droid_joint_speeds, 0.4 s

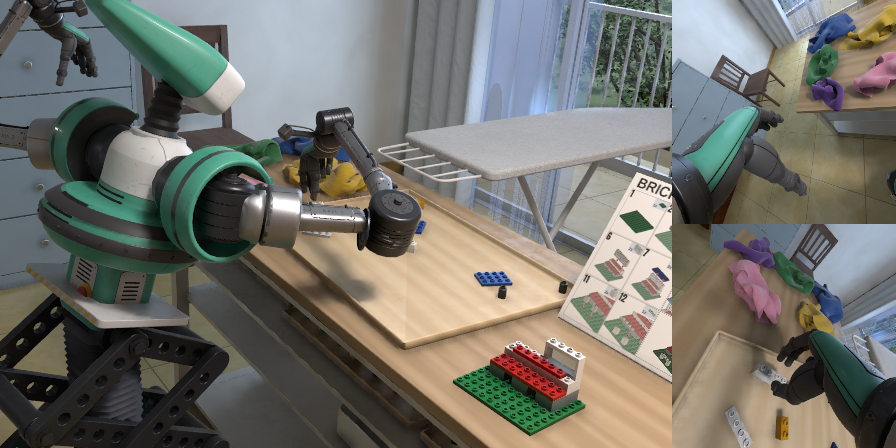R joints 97 37 -67 110 81 -71 8, 513 13 78, 0 1 -100, 45 89 1, 31, tips 15 24 124, 24 70 126, 6 70 125, -10 40 66, -21 39 60. L joints 115 132 -32 122 111 -110 21, 196 471 289, -2 0 -100, -90 -43 2, 96, tips 15 12 123, 21 -106 124, 4 -106 125, -13 -107 122, -28 -104 102. Torso joints 112. Base. Camera -658 -1230 719, 66 65 -39, 72 -70 5

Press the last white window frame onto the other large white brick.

[-0.07, 0.02, -0.04, 0.02, -0.08, 0.06, 0.01, 0.67, 0.000, 0.000, 0.000, 0.000, 0.000, 0.000, 0.000, 0.000, 0.000, 0.000, 0.000, 0.000, 0.000, 0.000, 0.000, 0.00, 0.00, 0.00, 0.00, 0.00, 0.00, 0.00, 0.00, 0.000, 0.000, 0.000, 0.000, 0.000, 0.000, 0.000, 0.000, 0.000, 0.000, 0.000, 0.000, 0.000, 0.000, 0.000, 0.000, 0.000, 0.000, 0.000]
